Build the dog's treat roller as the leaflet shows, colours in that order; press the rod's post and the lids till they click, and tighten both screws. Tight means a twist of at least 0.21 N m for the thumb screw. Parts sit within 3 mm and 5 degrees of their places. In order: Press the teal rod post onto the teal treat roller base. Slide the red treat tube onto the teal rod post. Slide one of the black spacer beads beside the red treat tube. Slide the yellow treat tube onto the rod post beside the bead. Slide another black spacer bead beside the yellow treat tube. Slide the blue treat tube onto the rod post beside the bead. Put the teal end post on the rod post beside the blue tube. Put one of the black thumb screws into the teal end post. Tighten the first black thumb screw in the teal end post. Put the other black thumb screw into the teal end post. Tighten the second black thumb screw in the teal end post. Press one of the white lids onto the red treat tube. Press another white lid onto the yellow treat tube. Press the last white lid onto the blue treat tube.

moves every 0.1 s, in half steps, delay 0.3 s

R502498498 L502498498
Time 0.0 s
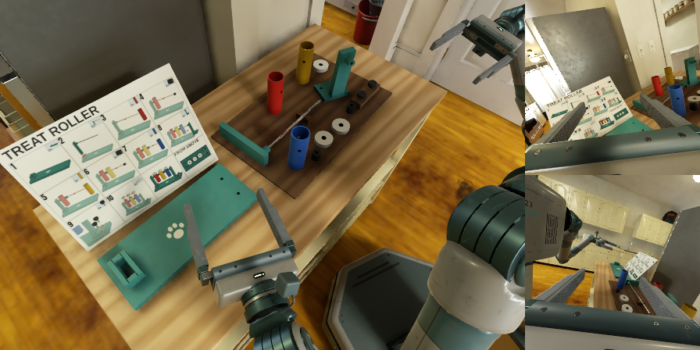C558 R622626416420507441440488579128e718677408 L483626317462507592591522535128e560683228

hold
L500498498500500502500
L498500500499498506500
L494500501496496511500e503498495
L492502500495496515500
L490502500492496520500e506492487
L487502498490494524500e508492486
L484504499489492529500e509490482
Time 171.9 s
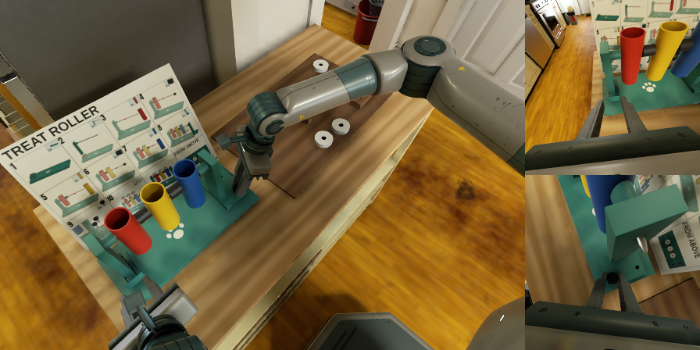C558 R484678353471595491472500596026e584604384 L438660285446567551569499572040e475670185

hold
R502498502500508500500
hold
hold
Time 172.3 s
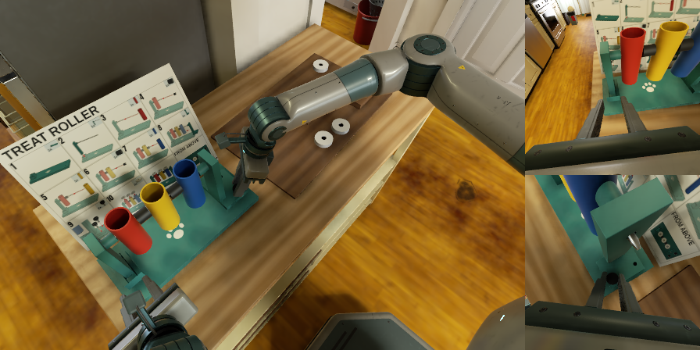C558 R484678353470595496487500599025e584603384 L438660285446567551569499572040e475670185

hold
R502498502500502500512
hold
R502498500500502500500
hold
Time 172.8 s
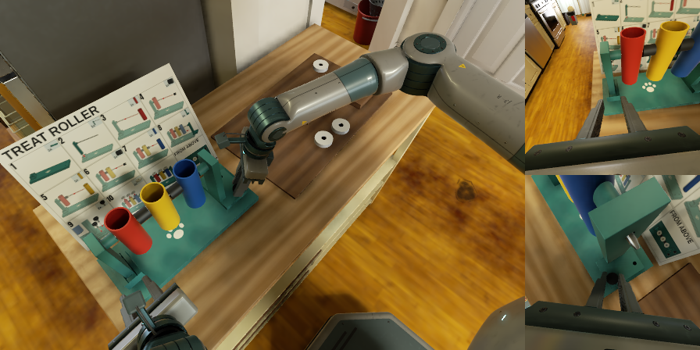C558 R484678353470595496489500599028e584602384 L438660285446567551569499572040e475669185

R502498498500494500500
R502500498500482500500
R502500500500470500500
R504500499500466500500
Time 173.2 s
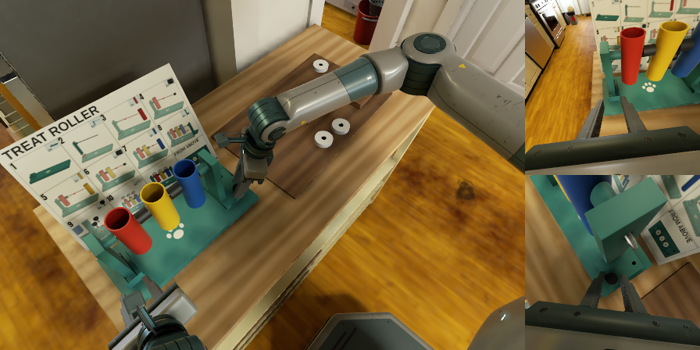C558 R484678353470595497489500599037e584602383 L438660285446567551569499572040e475669185

R504498499500464500500
R504498499500464500500
R502498500500464502500
R502498500500464502500
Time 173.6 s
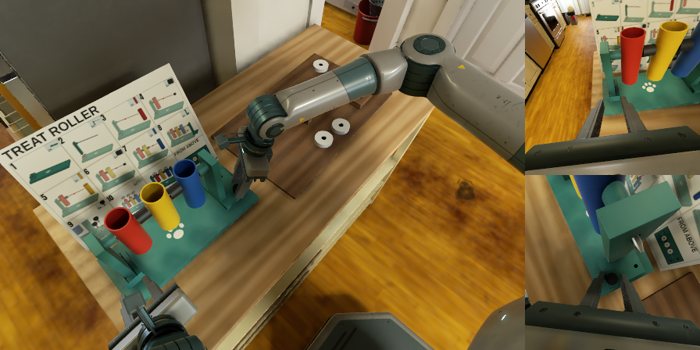C558 R483679353471595492475500597037e584603384 L438660285446567551569499572040e475669185

R504498499500470500500
hold
hold
hold
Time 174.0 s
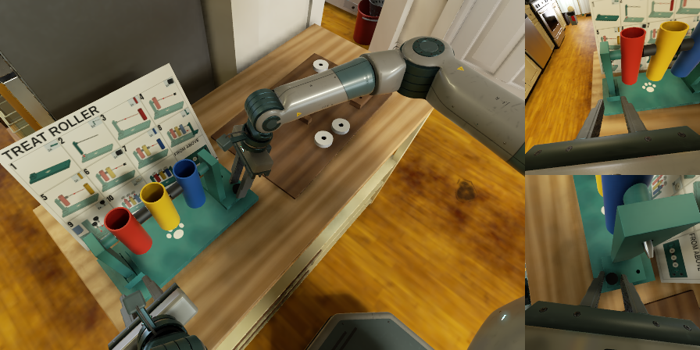C558 R484679353473595486454500589037e584604384 L438660285446567551569499572040e475669185

hold
R502498500500500500462
hold
hold
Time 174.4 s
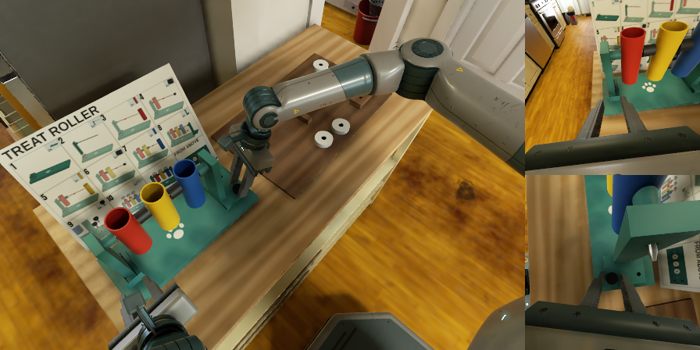C558 R484679353475595484447500585037e584605383 L438660285446567551569499572040e475669185

hold
R502498500500506502500
R502498500500516502500
R502498502500524500500
R502498502500530500500
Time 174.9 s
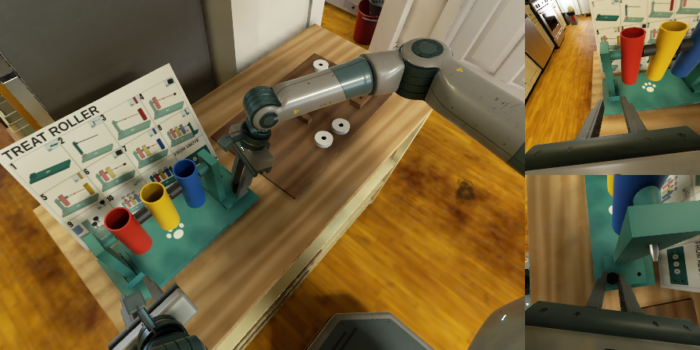C558 R484679353475595484447500585025e584605383 L438660285446567551569499572040e475669185

R502498502500532500500
R502498502500532500500
R502498500498532500500
R502498500498532500500
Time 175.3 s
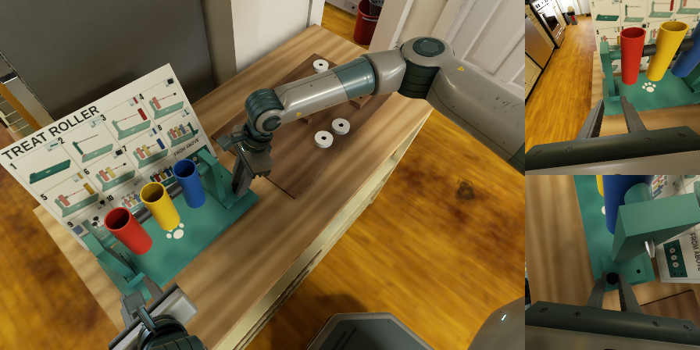C558 R484679353472595488461500592026e584604384 L438660285446567551569499572040e475669185

R500498500500532500500
R500498500500532500500
R500498500500526500500
R502498500500516502500
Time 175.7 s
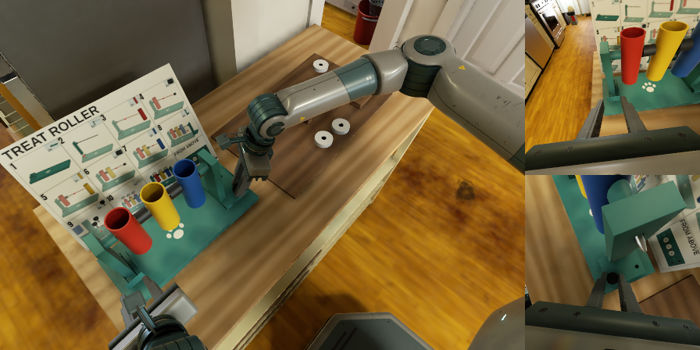C558 R484679353471595492476500597025e584603384 L438660285446567551569499572040e475669185

hold
hold
hold
hold
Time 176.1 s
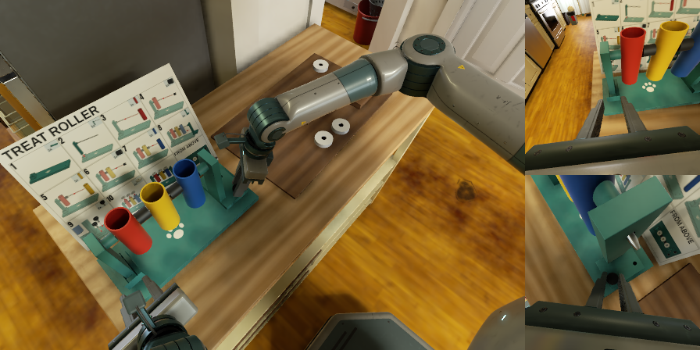C558 R484679353470595496489500599026e584603383 L438660285447567551569499572040e475669185

hold
R502498500500502500514
hold
hold
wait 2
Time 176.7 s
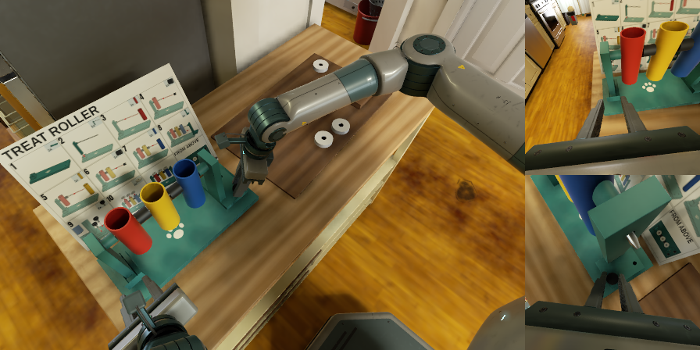C558 R484679353470595497489500599039e584603384 L438660285446567551569499572040e475669185

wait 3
R513472502e507480505
R523446506
R545432522500504500500
R565440541500508500500
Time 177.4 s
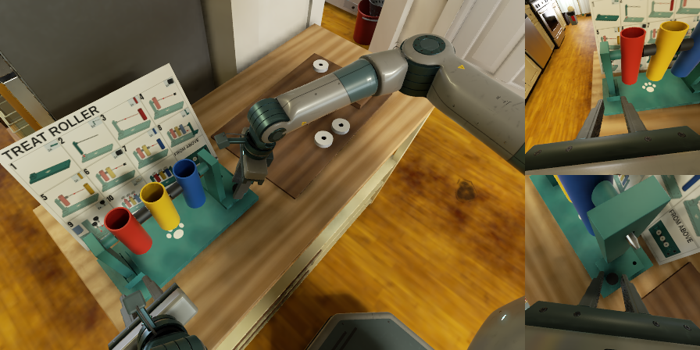C558 R484678353470595497490500599039e584603383 L438660285446567551569499572040e475669185

R582462566500514500500
R591484583500516500503
R596496590500518498500
R597500592498518498500e601498530
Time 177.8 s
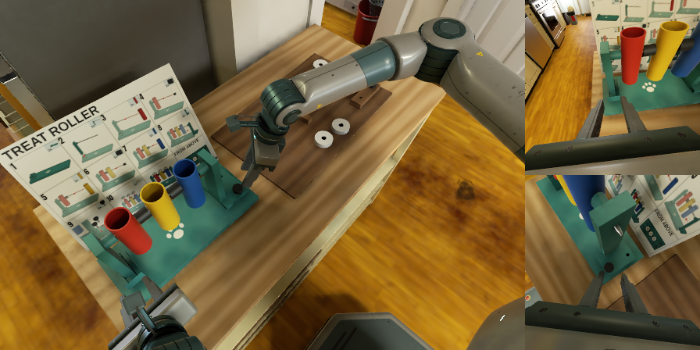C558 R492668358469595498493500600039e590596387 L438660285447567552569499572040e475670185

R597502592498518498500
R597502592500518500500
R599502591500518500500
R599502591500518500500
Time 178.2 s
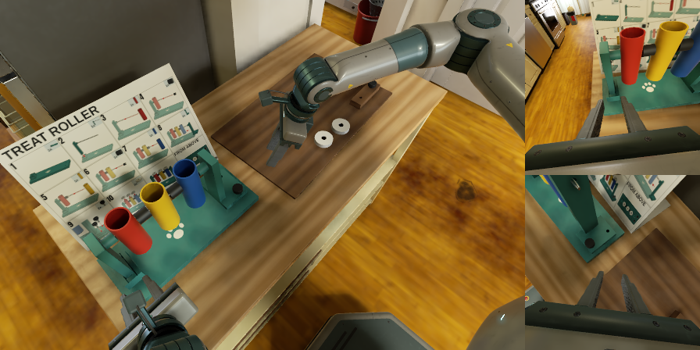C558 R510667376470595501505501600042e614595395 L438660285447567552569499572040e475670185

R597502592500518498500e597504506
R596502590500518498503e588500502
R596500590502518500500e585500498
R596500590502518500500e582500495
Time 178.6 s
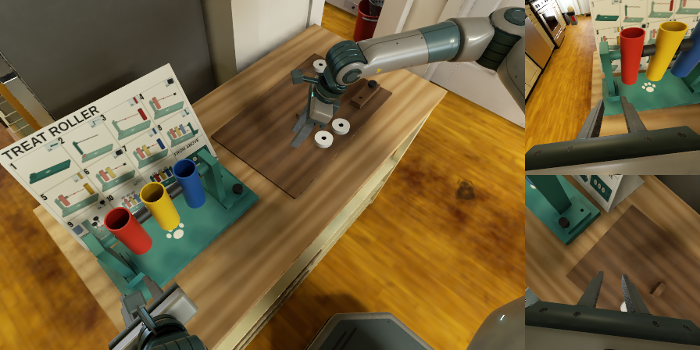C558 R525668391469595504515501599042e628596397 L438660285447567552569499572040e475670185

R597500592502518500500 Le499502504
R597502592500518500500
R596500590500518500500
R598502589500518498500
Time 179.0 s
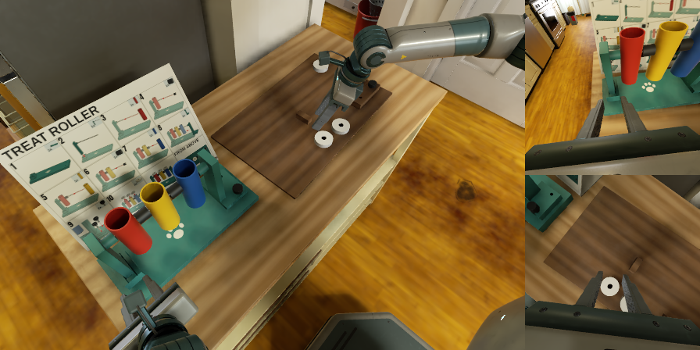C558 R542668407470595508526500597045e645596397 L439660285446567551569499572040e475670185

R596500590500518498500
R596500590502518500503
R596502590502520500500
R596502590502520500500
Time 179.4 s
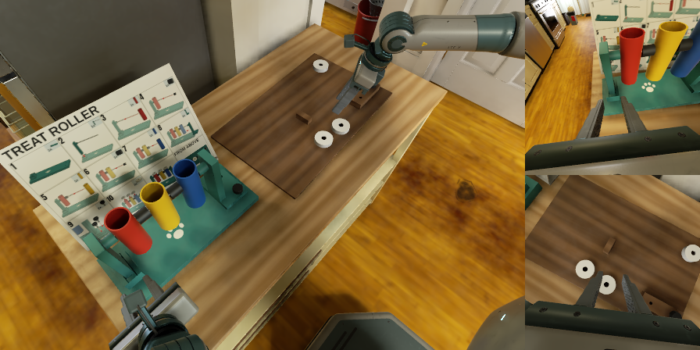C558 R560669424472595510536501593045e660597394 L439660285446567551569499572040e475670185

R596500590500518500500
R596500590500518500500
R596500590502518500500e523500492
R591500585502518500500e516498497
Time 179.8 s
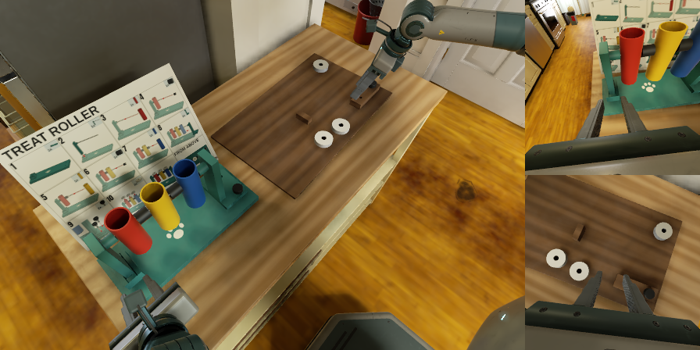C558 R577670440473595514547501588048e670598392 L439660285446567551569499572040e475670185

R564498557
R531498527
R507496505502502498500
R500496498
